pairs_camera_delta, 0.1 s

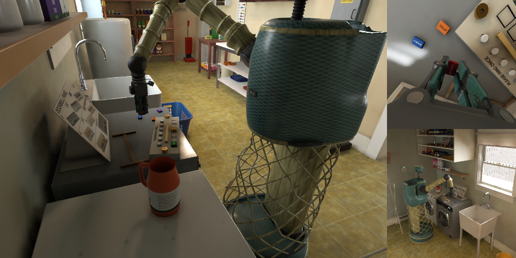R -267 -100 1175, -2 87 49, 51 43 -75, 23. Base. Camera 573, 1 -88 -47

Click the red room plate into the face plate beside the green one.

position x=+40 y=+21 z=-37 rotation rx=-0.1 ry=-15.0 rz=-8.6 grip=-23
